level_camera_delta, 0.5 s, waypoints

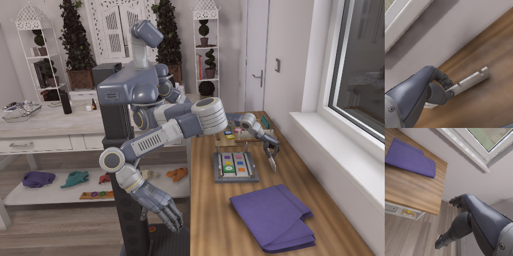R -124 555 602, 0 100 0, 96 0 -27, 96, tips 15 -12 123, 21 106 124, 4 106 125, -13 107 122, -28 104 102. L 382 711 1219, 6 100 0, -100 6 3, 1, tips 15 -39 124, 24 -54 126, 6 -55 125, -10 -42 56, -22 -42 51. Base. Camera 755, -2 40 92, 100 5 0

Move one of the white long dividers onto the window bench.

R500500500500500500500 L500497500500500500506t500504500i500496500m500496500r500501501l501502501 B500501500
